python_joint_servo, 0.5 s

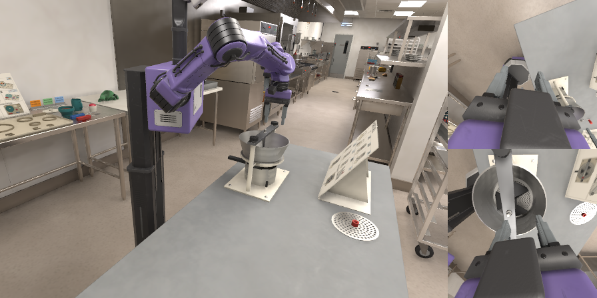R joints 136 28 55 104 102 88 136, 458 -92 285, 0 0 -100, 97 -22 0, 55. L joints 141 69 53 98 66 122 -159, 474 394 323, 0 0 -100, 62 -78 0, 60. Torso joints 789. Base. Camera 323 -1113 567, -5 92 -38, 99 8 6
right.servo_j([2.382, 0.484, 0.963, 1.823, 1.783, 1.537, 2.367])
right.gripper.move(0.055)
left.servo_j([2.462, 1.203, 0.919, 1.717, 1.150, 2.134, -2.771])
left.gripper.move(0.060)
torso.move(0.789)
base.move(0.000, 0.000, 0.000)

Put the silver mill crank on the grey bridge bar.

right.servo_j([2.453, 0.775, 0.730, 1.896, 1.659, 1.519, 2.515])
left.servo_j([2.462, 1.203, 0.918, 1.716, 1.149, 2.134, -2.772])
